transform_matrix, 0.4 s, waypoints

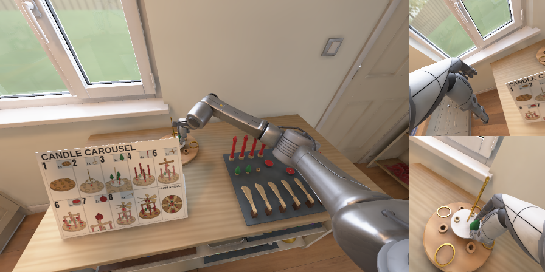R 718 11 873, -1 24 -97, 99 16 3, 11, tips 15 31 134, 17 67 136, 7 48 68, -11 47 60. L 455 482 1227, 0 -1 -100, -97 -26 0, 104, tips 9 10 133, 25 -112 135, 6 -113 135, -11 -113 131. Base. Camera 138 -12 1389, 74 -12 -66, -16 -99 0
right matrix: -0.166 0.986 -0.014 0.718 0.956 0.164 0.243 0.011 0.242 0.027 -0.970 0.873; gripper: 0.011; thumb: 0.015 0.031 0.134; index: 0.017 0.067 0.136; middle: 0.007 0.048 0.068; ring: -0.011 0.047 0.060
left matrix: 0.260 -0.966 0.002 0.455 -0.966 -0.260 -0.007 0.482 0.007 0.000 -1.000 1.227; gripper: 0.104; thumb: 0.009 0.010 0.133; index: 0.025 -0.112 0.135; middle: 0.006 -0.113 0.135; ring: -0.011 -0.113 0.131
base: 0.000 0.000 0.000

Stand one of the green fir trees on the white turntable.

right matrix: -0.164 0.986 -0.013 0.721 0.957 0.162 0.242 0.009 0.241 0.028 -0.970 0.863; gripper: 0.000; thumb: 0.016 0.042 0.131; index: 0.019 0.056 0.132
left matrix: 0.257 -0.966 0.000 0.455 -0.966 -0.257 -0.006 0.482 0.006 0.001 -1.000 1.226
